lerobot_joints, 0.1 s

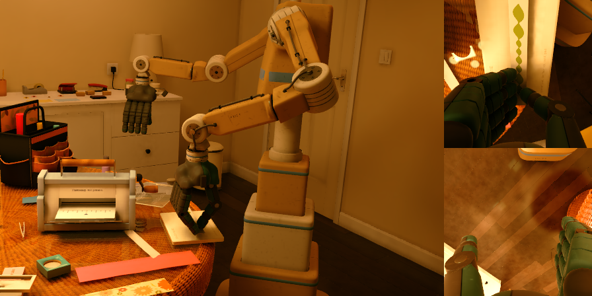R joints 51 12 46 14 -95 -84, 661 -241 888, 0 0 -100, 0 100 0, 156, tips 0 -96 181, 43 93 184, 14 93 184, -14 93 184, -43 93 184. L joints -29 63 105 61 -70 33, 215 551 807, -2 -2 -100, -88 -47 3, 4, tips 0 17 180, 43 -12 183, 14 -12 183, -14 -12 183, -43 -12 183. Torso joints 607. Camera -72 1832 1362, 17 -95 -25, -98 -19 6
{"right_j1.pos": 50.8, "right_j2.pos": 12.0, "right_j3.pos": 45.8, "right_j4.pos": 14.0, "right_j5.pos": -94.9, "right_j6.pos": -84.5, "right_grip.pos": 100, "right_thumb_x.pos": 0.0, "right_thumb_y.pos": -95.8, "right_thumb_z.pos": 180.6, "right_index_x.pos": 42.7, "right_index_y.pos": 92.9, "right_index_z.pos": 183.7, "right_middle_x.pos": 14.2, "right_middle_y.pos": 92.9, "right_middle_z.pos": 183.7, "right_ring_x.pos": -14.2, "right_ring_y.pos": 92.9, "right_ring_z.pos": 183.7, "right_little_x.pos": -42.7, "right_little_y.pos": 92.9, "right_little_z.pos": 183.7, "left_j1.pos": -29.3, "left_j2.pos": 63.2, "left_j3.pos": 104.8, "left_j4.pos": 60.6, "left_j5.pos": -69.7, "left_j6.pos": 32.6, "left_grip.pos": 2, "left_thumb_x.pos": 0.0, "left_thumb_y.pos": 17.2, "left_thumb_z.pos": 180.1, "left_index_x.pos": 42.7, "left_index_y.pos": -12.5, "left_index_z.pos": 183.1, "left_middle_x.pos": 14.2, "left_middle_y.pos": -12.5, "left_middle_z.pos": 183.1, "left_ring_x.pos": -14.2, "left_ring_y.pos": -12.5, "left_ring_z.pos": 183.1, "left_little_x.pos": -42.7, "left_little_y.pos": -12.4, "left_little_z.pos": 183.1, "t1.pos": 606.8}

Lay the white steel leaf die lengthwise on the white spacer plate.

{"right_j1.pos": 50.8, "right_j2.pos": 12.0, "right_j3.pos": 45.8, "right_j4.pos": 14.0, "right_j5.pos": -94.8, "right_j6.pos": -84.5, "right_grip.pos": 100, "right_thumb_x.pos": 0.0, "right_thumb_y.pos": -95.8, "right_thumb_z.pos": 180.6, "right_index_x.pos": 42.7, "right_index_y.pos": 92.8, "right_index_z.pos": 183.7, "right_middle_x.pos": 14.2, "right_middle_y.pos": 92.8, "right_middle_z.pos": 183.7, "right_ring_x.pos": -14.2, "right_ring_y.pos": 92.8, "right_ring_z.pos": 183.7, "right_little_x.pos": -42.7, "right_little_y.pos": 92.8, "right_little_z.pos": 183.7, "left_j1.pos": -28.4, "left_j2.pos": 59.4, "left_j3.pos": 102.5, "left_j4.pos": 57.5, "left_j5.pos": -70.0, "left_j6.pos": 30.5, "left_grip.pos": 0, "left_thumb_x.pos": 0.0, "left_thumb_y.pos": -1.6, "left_thumb_z.pos": 171.3, "left_index_x.pos": 42.7, "left_index_y.pos": -5.4, "left_index_z.pos": 180.2, "left_middle_x.pos": 14.2, "left_middle_y.pos": -5.4, "left_middle_z.pos": 180.2, "left_ring_x.pos": -14.2, "left_ring_y.pos": -5.4, "left_ring_z.pos": 180.2, "left_little_x.pos": -42.7, "left_little_y.pos": -5.4, "left_little_z.pos": 180.2, "t1.pos": 606.8}
